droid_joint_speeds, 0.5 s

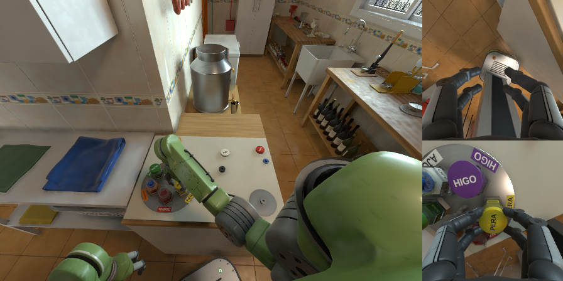R joints -19 -17 79 46 127 138 -65, 475 -63 101, 0 0 -100, -85 -52 0, 31, tips 19 -22 146, 18 25 146, -18 25 146, -18 -24 146. L joints -3 -65 60 119 119 149 -127, 243 188 98, 0 0 -100, 36 -93 0, 40, tips 18 28 147, 18 -28 146, -18 -28 146, -18 28 147. Torso joints 787. Base. Camera 102 -35 763, 61 -30 -74, -45 -89 0

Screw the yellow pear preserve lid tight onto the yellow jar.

[0.01, 0.13, -0.33, 0.32, -0.19, 0.26, 1.60, 0.87, -0.002, -0.001, 0.000, 0.000, 0.000, 0.000, 0.000, 0.000, 0.000, 0.000, 0.000, 0.000, 0.00, 0.00, 0.00, 0.00, 0.00, 0.00, 0.00, 0.69, 0.000, 0.000, 0.000, 0.000, 0.000, 0.000, 0.000, 0.000, 0.000, 0.000, 0.000, 0.000, 0.000, 0.000, 0.000, 0.000]
